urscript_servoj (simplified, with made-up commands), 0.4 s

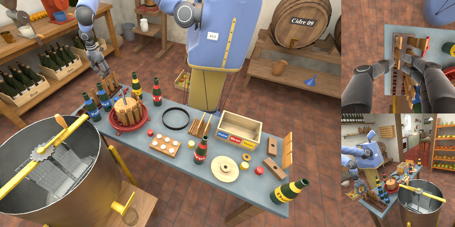R joints 25 123 -50 119 -57 17 29, 355 -760 151, 0 3 -100, 26 96 3, 19, tips 0 -21 177, 15 20 178, -15 20 178. Torso joints 609. Base. Camera 1216 -144 824, -65 -10 -75, -17 99 1
servoj([0.4409, 2.1415, -0.8751, 2.0832, -0.9994, 0.2992, 0.4979])
rq_move(224)
set_thumb([0.000, -0.021, 0.177])
set_index([0.015, 0.020, 0.178])
set_middle([-0.015, 0.020, 0.178])
set_torso([0.609])
set_base([0.000, 0.000, 0.0000])

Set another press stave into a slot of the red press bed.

servoj([0.4410, 2.1373, -0.8815, 2.0847, -0.9939, 0.2905, 0.4988])
rq_move(226)
set_thumb([0.000, -0.019, 0.177])
set_index([0.015, 0.018, 0.178])
set_middle([-0.015, 0.018, 0.178])
